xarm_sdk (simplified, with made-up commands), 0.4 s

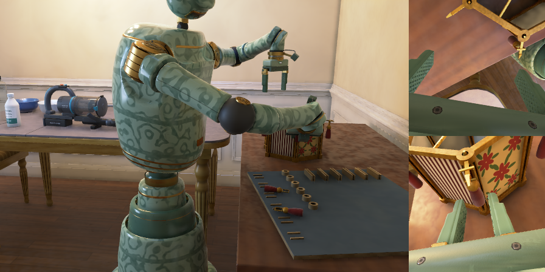R 483 118 115, -22 84 -50, 97 24 -2, 31. L 341 393 241, 1 -1 -100, -50 -87 0, 110. Base. Camera 607 -1177 435, -34 91 -25, 94 35 1
right.set_servo_cartesian([482.7, 117.9, 115.2, -178.1, -60.1, 102.4])
right.set_gripper_position(236)
left.set_servo_cartesian([341.4, 392.7, 240.8, 179.9, -0.5, -29.9])
left.set_gripper_position(850)
base.move(0.0, 0.0, 0.0)

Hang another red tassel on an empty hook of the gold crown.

right.set_servo_cartesian([499.9, 16.3, 116.1, -190.5, -45.8, 118.5])
left.set_servo_cartesian([341.3, 392.2, 241.0, 180.0, -0.5, -29.9])
